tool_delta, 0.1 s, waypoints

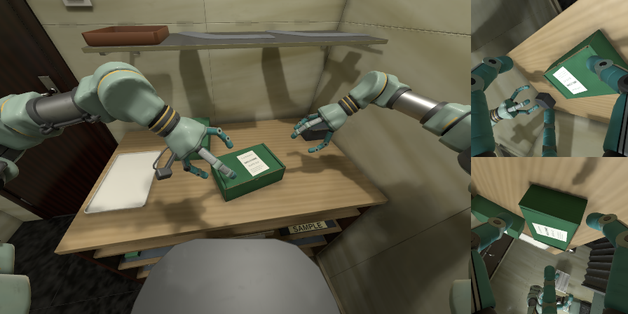R 242 349 476, -64 76 6, -1 7 -100, 103, tips 0 -60 146, 52 30 147, -52 30 146. L -38 292 285, 61 79 6, -78 62 -6, 103, tips 0 60 147, 51 -30 147, -52 -30 146. Base. Head 0 43. Camera 518, 0 69 73, 100 0 0

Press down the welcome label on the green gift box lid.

R500503495500500500501t500500500i499500500m500500500 L504503492500502501501t500500500i500500500m500500501 B500500500 E498500
